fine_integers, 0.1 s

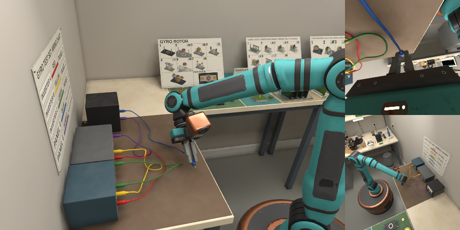R 521 -102 52, -24 71 -67, -95 -32 0, 11. Base. Camera 638 604 663, -4 -86 -51, -100 3 4
52056,-10241,5230,-20282,14601,9084,1115,0,0,0

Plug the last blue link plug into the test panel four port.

52356,-10307,6014,-20115,14754,9030,1,1,13,6
